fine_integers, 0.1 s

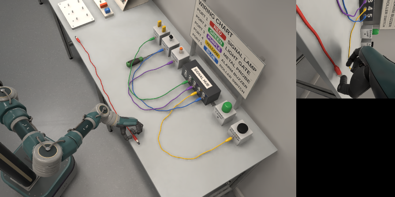R 286 -641 26, -30 -61 -73, 90 -45 0, 14, tips 18 26 107, 17 67 108, 6 43 74, -10 41 66, -21 39 60. Base. Camera -163 -972 1300, 45 26 -86, 51 -86 0
28586,-64111,2620,22226,13764,-8719,1381,1768,2635,10652,1725,6700,10755,640,4334,7382,-1015,4070,6557,-2137,3930,5955,0,0,0

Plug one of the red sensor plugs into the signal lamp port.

28330,-64624,395,22182,13707,-8694,1408,1763,2632,10653,1725,6693,10748,639,4339,7397,-1021,4073,6557,-2106,3941,5948,10,-7,2
